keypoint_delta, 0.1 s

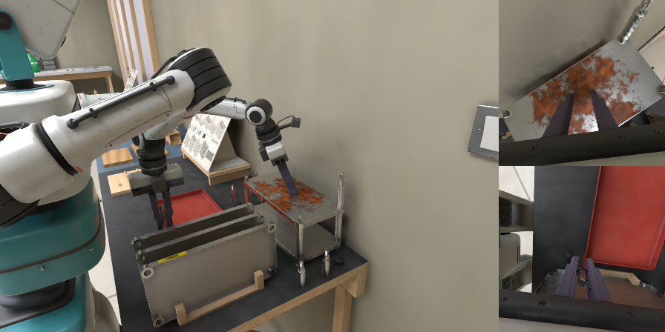R -256 457 699, 0 100 -1, 88 0 47, 18. L 110 423 827, 35 94 2, 6 0 -100, 37. Base. Camera 582, -2 38 92, 100 5 0

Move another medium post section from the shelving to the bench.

R480542500514499508482499492 L502515500498500506499500497 B500500500
